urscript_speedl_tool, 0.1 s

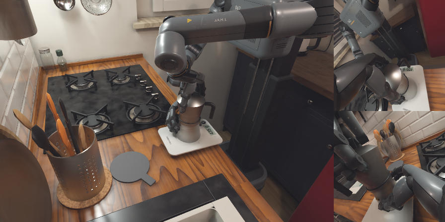R 82 491 596, 36 40 -84, -92 -1 -39, 71, tips 18 2 124, 27 89 124, 6 91 124, -14 43 56. L 87 382 585, 0 100 2, -59 2 -81, 78, tips 15 -1 124, 28 -97 125, 6 -94 125, -14 -43 56. Camera 536, 1 58 81, 100 -2 0

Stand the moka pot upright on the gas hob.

speedl(in_tool([0.000, 0.000, 0.000, 0.00, 0.00, 0.00]), a=5) # right
rq_move(63) # right
set_thumb([0.000, -0.019, -0.001]) # right
set_index([0.000, 0.014, -0.001]) # right
set_middle([0.000, 0.014, 0.000]) # right
set_ring([0.000, 0.000, 0.000]) # right
speedl(in_tool([0.000, 0.000, 0.000, 0.00, 0.00, 0.00]), a=5) # left
rq_move(86) # left
set_thumb([0.010, -0.003, -0.002]) # left
set_index([0.000, 0.000, 0.000]) # left
set_middle([0.000, 0.000, 0.000]) # left
set_ring([0.000, 0.000, 0.000]) # left
